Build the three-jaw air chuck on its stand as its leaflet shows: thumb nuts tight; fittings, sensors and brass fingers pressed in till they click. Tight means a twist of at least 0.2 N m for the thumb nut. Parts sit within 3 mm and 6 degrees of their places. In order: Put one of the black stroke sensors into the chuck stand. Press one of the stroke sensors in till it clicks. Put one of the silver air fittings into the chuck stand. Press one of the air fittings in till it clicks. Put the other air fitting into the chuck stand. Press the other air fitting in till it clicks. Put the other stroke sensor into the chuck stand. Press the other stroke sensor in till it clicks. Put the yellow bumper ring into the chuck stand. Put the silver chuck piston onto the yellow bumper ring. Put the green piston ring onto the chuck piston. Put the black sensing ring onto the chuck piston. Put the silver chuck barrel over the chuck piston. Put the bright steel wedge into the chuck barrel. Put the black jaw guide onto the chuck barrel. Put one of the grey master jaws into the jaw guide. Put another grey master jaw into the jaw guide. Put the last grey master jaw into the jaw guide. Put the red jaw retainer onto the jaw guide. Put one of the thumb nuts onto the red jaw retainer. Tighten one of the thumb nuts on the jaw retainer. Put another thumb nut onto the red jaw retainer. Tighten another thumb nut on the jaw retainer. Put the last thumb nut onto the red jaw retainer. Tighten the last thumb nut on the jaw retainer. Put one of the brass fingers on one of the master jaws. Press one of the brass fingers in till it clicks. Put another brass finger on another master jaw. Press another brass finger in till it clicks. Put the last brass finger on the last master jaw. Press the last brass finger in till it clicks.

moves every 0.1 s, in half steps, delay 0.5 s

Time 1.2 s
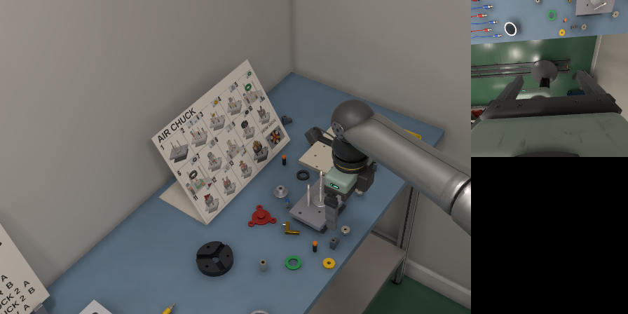C544 R534724440500600500561500579110e585669365

hold
B500496497
B500487489
B499475479
B499463469
B501453461
B503445455
B504440451
B506439449
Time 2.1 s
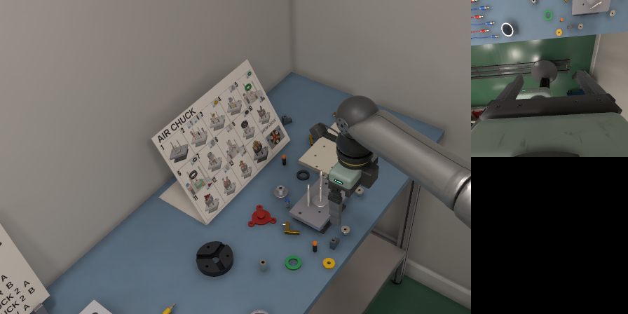C544 R540724446500600500564500577110e589669370

B509440450
B511444453
B512451458
B511460465
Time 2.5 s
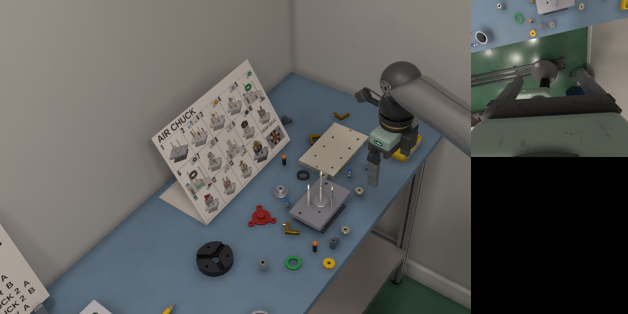C544 R569724473500600500574500568110e607669390

B506479473
B501496483
hold
hold
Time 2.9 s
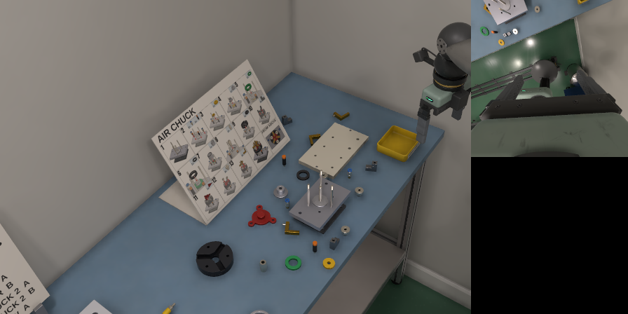C544 R600724500500600500583500556110e626669413

hold
hold
hold
hold
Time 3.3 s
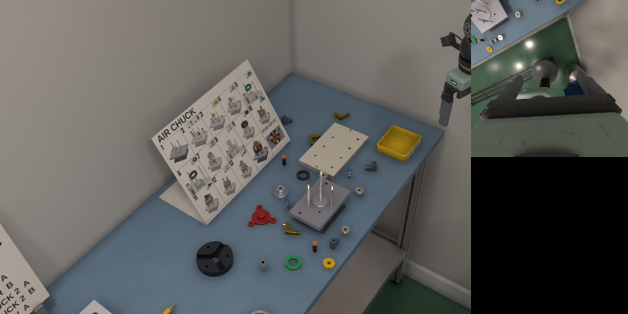C544 R610724505500600500586500551110e630669417

hold
R494488499
R486480496500498500460
R467498489500496500460
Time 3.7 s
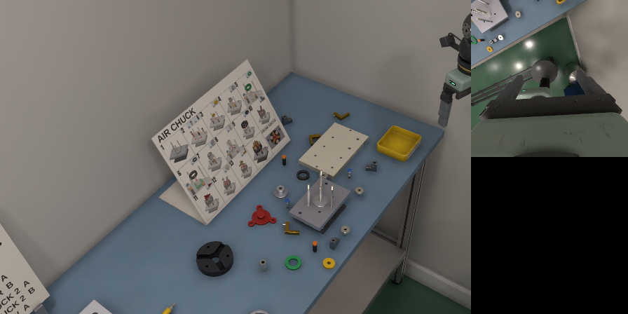C544 R610724505500600500586500551110e630669417

R450524483500494500460
R432544477500492500460
R423554473500490500470
R419556471500490500500
R419556471500490500500
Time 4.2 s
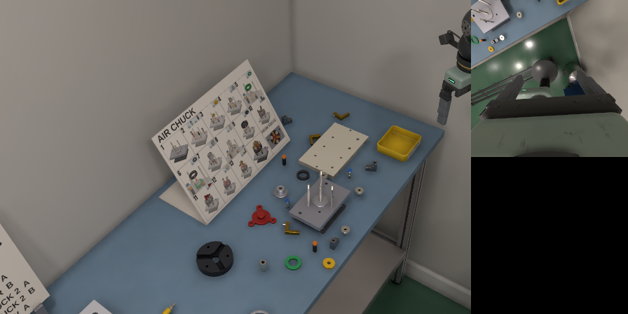C544 R607722505500600500585500552083e630669417

R418558473500490500500
R418558473499490502500
R418558473499490502500
R419558471502490501500
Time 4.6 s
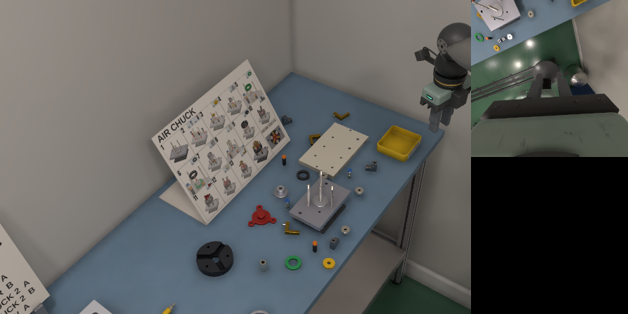C544 R592732499500600500582500558028e628669417

R419558471502490501500
R419556471499490502500
R418556473499490502500
R418558473500490500500
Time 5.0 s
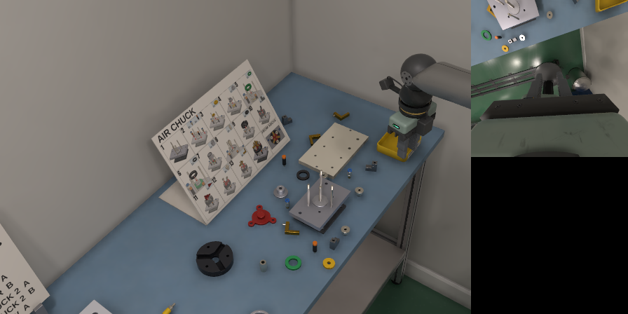C544 R573745493500600500577500564028e622671419

R418558473500490500500
R416558472500490500500
R417558470501490503500
R421558472501492503500
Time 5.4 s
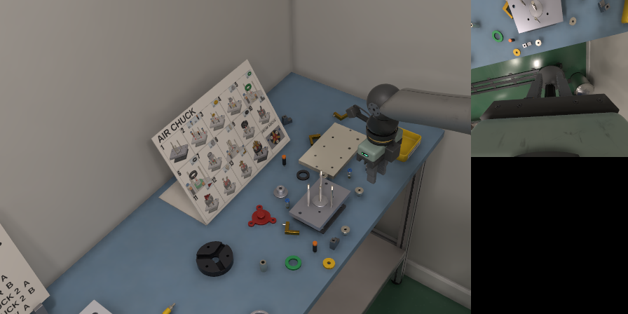C544 R555758487500600500572500570028e612673424

R432560477500492500500
R443560481500492500500
R467550489
R486534496
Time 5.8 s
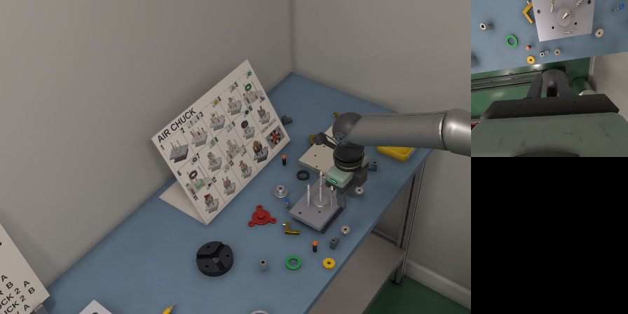C544 R536771480501600500566500575028e600679428

R498518499
hold
hold
hold
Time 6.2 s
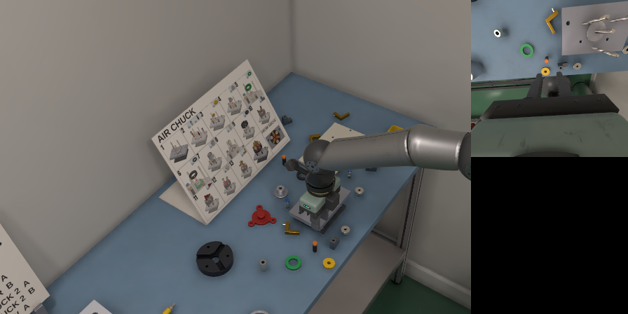C544 R522784475500600500561500579028e589685431

R499518502
R501540503
R500554504
R500560504
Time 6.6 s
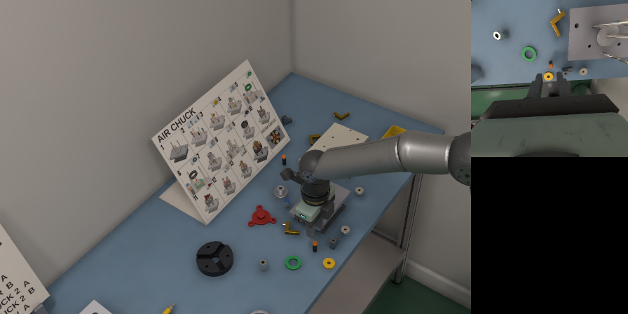C544 R522788475500600500561500579028e588686432

R501558503e476520509
R502550501
R500532500
R499516502
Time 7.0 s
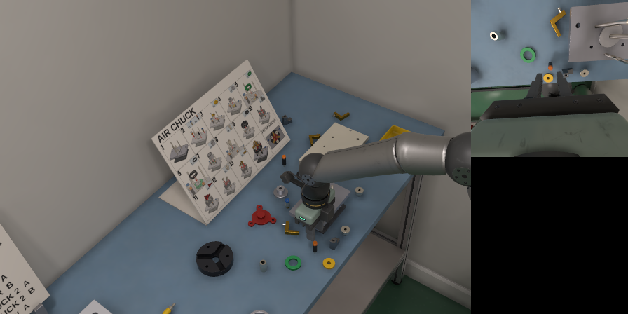C544 R522794476500600500561500579028e586688434

R500504500
hold
hold
R500500500500500500471
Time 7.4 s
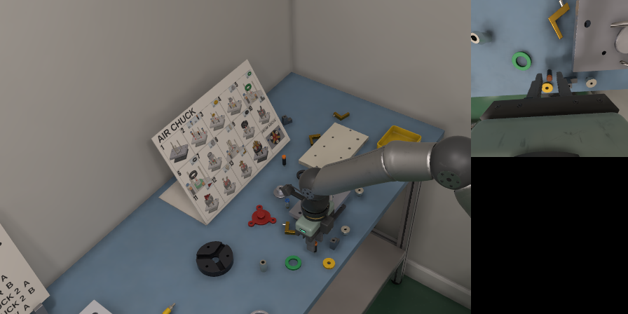C544 R522805476500600500561500579028e581692436

hold
hold
hold
R500496500
R500480500
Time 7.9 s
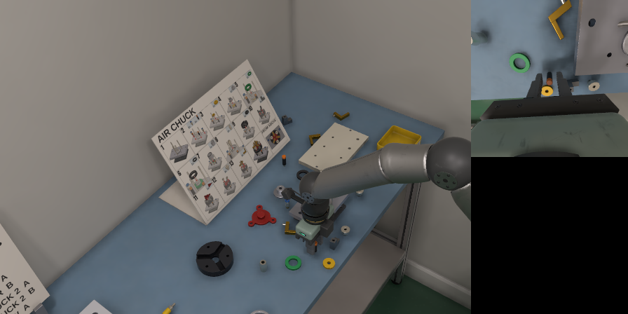C544 R522807476500600500561500579028e581693436

R501458506
R504436519
R507426538
R513442562500502500500
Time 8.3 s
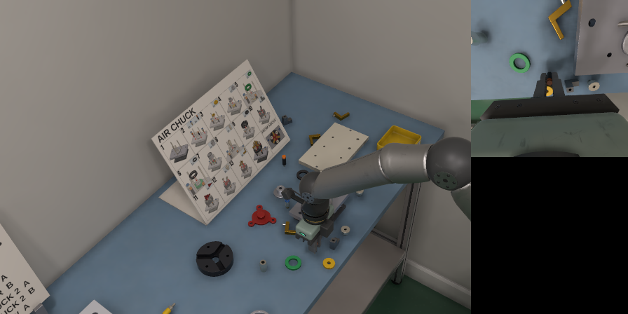C544 R522807476500600500561500579011e581693436

R518470582
R519490583500502500500
R517502574500502500500
R512512550
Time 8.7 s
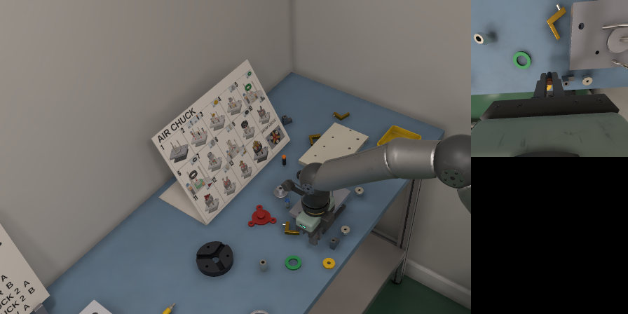C544 R522796479500600500561500579011e586689435

R504520524
R501514506
hold
R500500500
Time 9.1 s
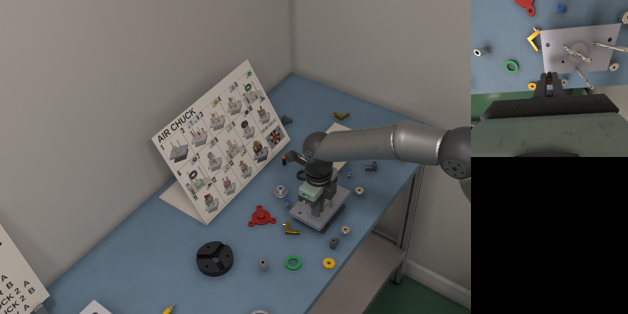C544 R526789496500600500563500578011e587692443

hold
hold
R500504500
R500508500500502500500
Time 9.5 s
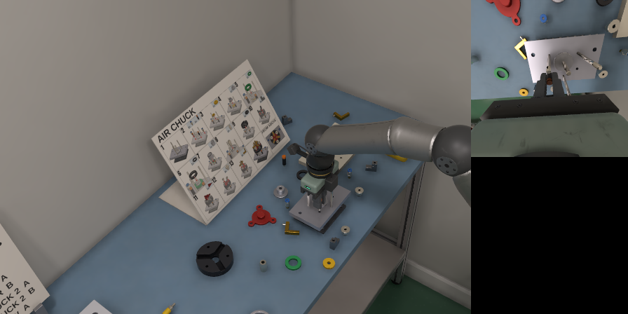C544 R527792501500600500563500578011e586694445

R500510500
R500510500
R500508500
R500508500
R500508500
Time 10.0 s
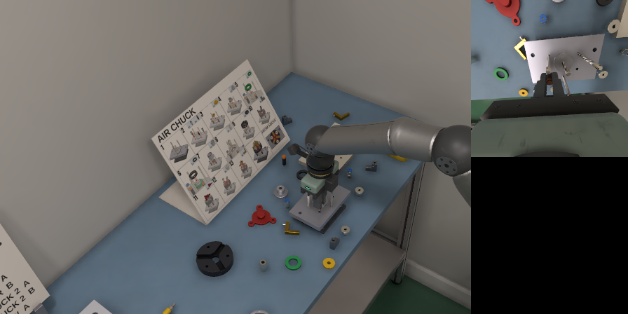C544 R527793501500600500563500578011e586694445

R500508500
hold
R500502500
hold
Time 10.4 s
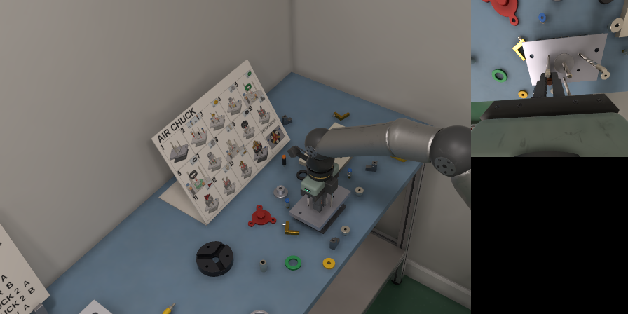C544 R527795501500600500564500577011e585695446

hold
R500502500500500500510
R500502500500500500508
hold
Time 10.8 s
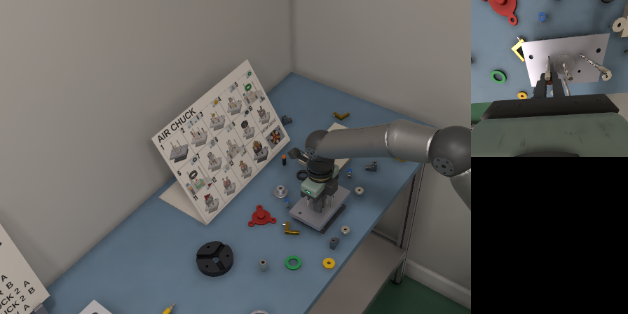C544 R527796501500600500564500577011e585695446

hold
R500492500
R500478500
R500470500
R500472500
R500480500
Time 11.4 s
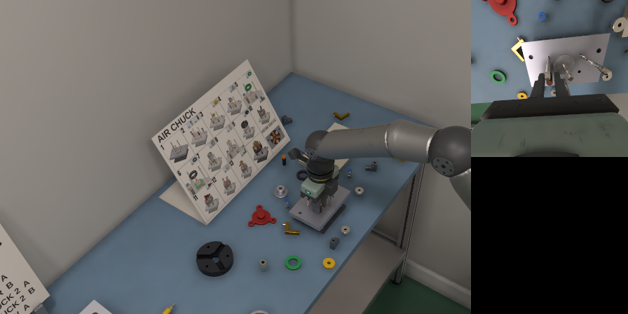C544 R527797501500600500564500577019e585695446

R500490500
R500496500
hold
R500500500500500500481
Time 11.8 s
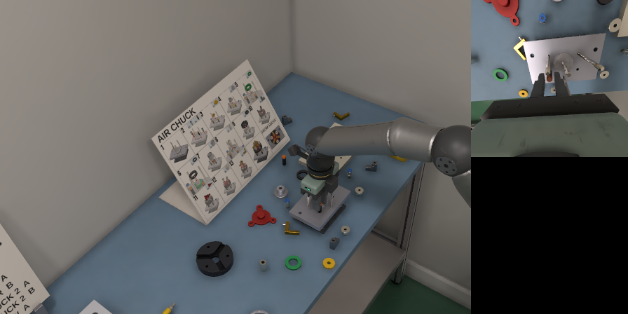C544 R527792501500600500564500577019e586693445

R500500500
hold
hold
R500504500
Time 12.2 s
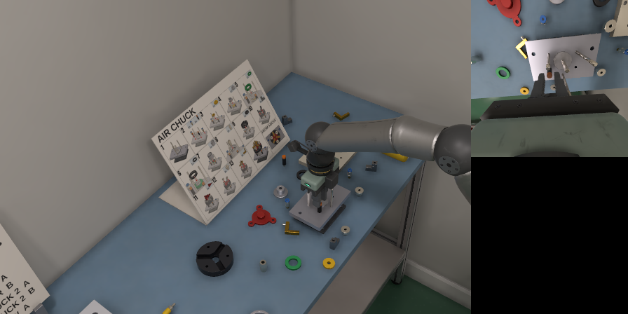C544 R527790501500600500564500577019e587693444

R500510500
R500514500
R500516500
R500522500
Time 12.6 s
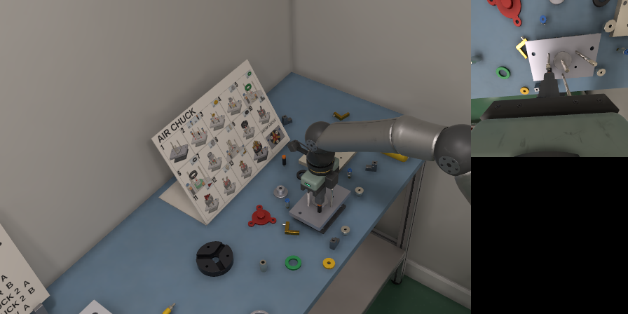C544 R527790501500600500564500577000e587693444

R500528500
R500528500
R500530500
R500524500
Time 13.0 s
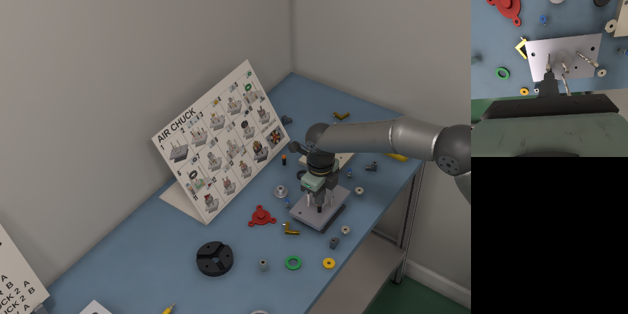C544 R527791501499600500564500577000e586693445

R500516500
R500508500
R500498500
R500496500
R500496500
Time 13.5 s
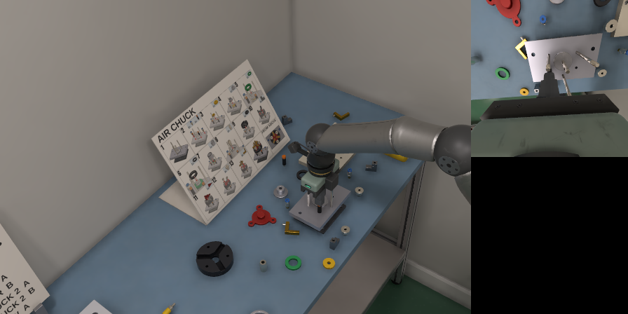C544 R527791501499600500564500577000e586693445

hold
hold
R500478500
R500454500
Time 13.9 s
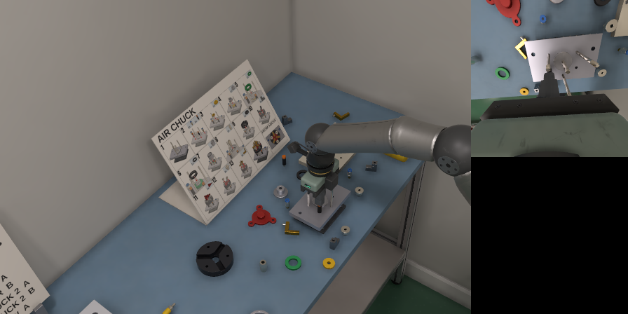C544 R527790501500600500564500577000e587693445

R502428501
R502412504
R507418511500502500500
R514442523500504500532
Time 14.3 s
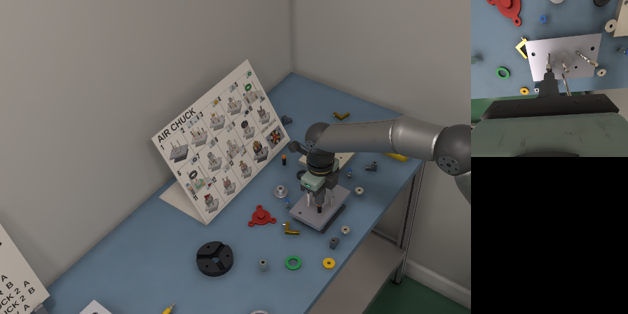C544 R527788501500600500564500577000e587692444

R527484543500510500500
R538518559500514500500
R544542570498516499500
R545554571500516500500
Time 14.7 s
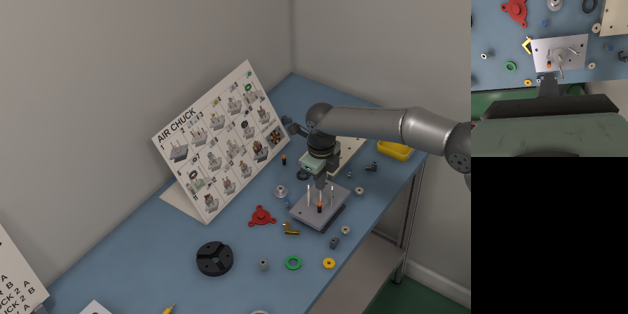C544 R528771502499600500564500577000e591688442

R547558572500516500500
R547558572500518500500
R545560575500518500500
R546556573500516500500
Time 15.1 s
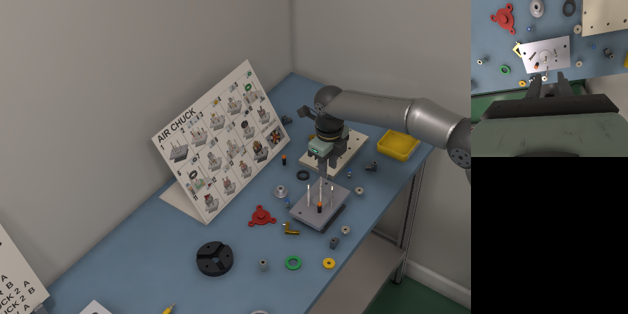C544 R536773514500600500571500570032e592691447

R544550565502514501500
R535546553502512501500
R520538532500508500500
R508530514500504500500
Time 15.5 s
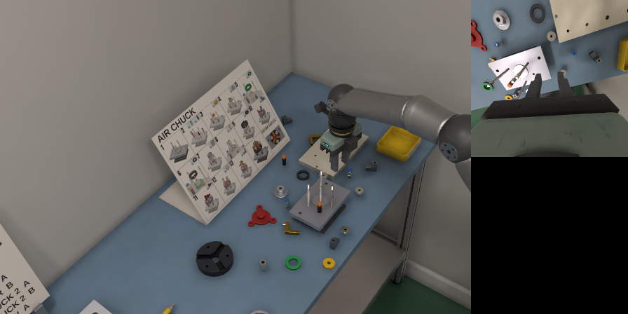C544 R546786531500600499580501560032e592699458

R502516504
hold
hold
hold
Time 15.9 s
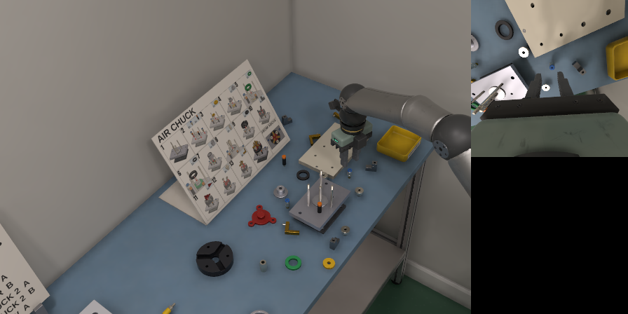C544 R554796542500600499585501553032e593706467

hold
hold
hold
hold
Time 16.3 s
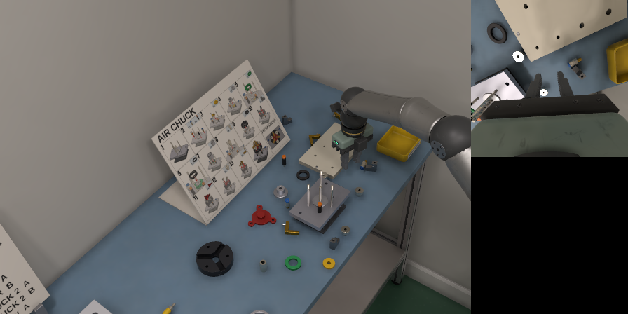C544 R554798543499600500585501552032e593707467

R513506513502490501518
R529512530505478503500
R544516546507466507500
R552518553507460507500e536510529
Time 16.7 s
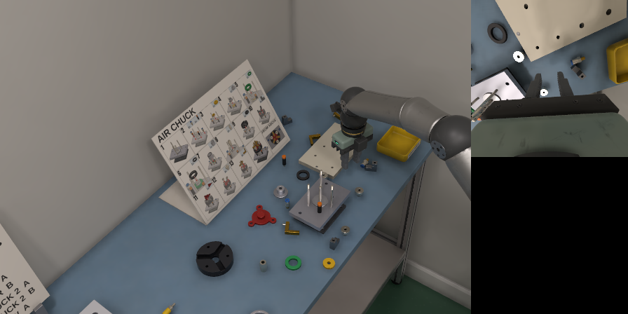C544 R554798543499600500585501552032e593707467

R545514545506466506500e527512524
R527510529505478503500e521508515
R513504513503490502500
hold
